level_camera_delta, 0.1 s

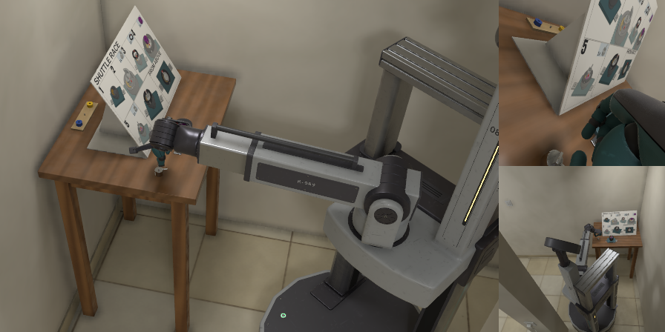R -183 1317 1371, 5 100 6, -25 -5 97, 3, tips 18 31 104, 19 63 105, 6 36 87, -9 31 78, -18 32 70. Base. Camera 1377, 4 70 72, 100 -6 0

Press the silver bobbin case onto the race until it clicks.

R498515494497507488501t500500500i500500500m500500500r499500499l501501500 B500500500
